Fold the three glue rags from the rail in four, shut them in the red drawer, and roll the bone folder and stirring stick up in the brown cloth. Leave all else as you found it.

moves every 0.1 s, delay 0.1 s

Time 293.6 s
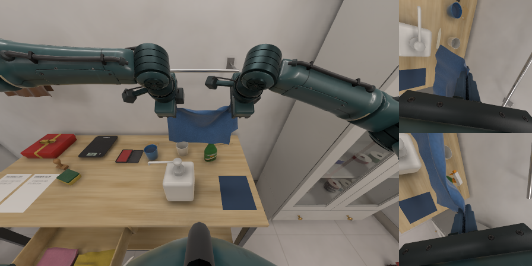C538 R530555354500574567500433574003e599537300 L480555353500575567500433575003e408512296 E500538

hold
hold
hold
hold
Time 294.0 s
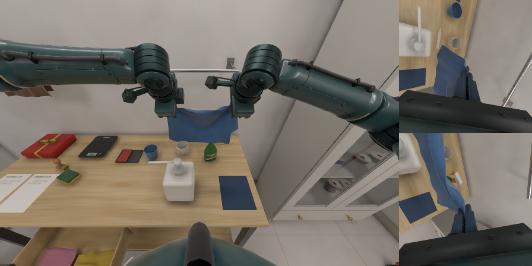C538 R530555354500574567500433574003e599537300 L480555353500575567500433575003e408512296 E500538

hold
hold
B498500500
B489500500
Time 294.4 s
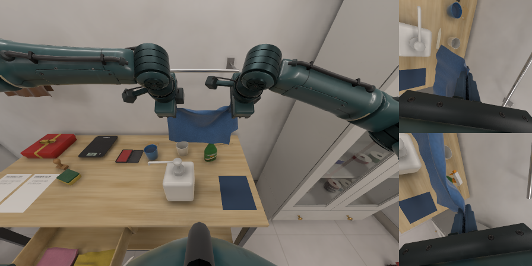C538 R530556354500574567500433574003e599537299 L480555353500575567500433575003e408512296 E500538

B474500500
B459500500
B448500500
B442500500
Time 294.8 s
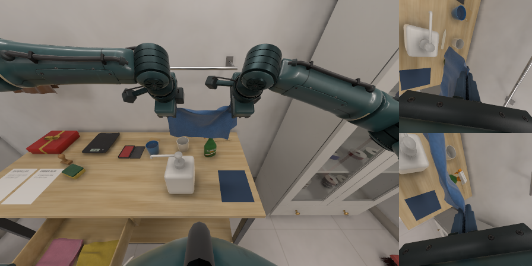C538 R530555354500574567500433574003e599537300 L480555354500575567500433575003e408512296 E500538

B443500500
B449500500
L500500501 B460500500
B475500500
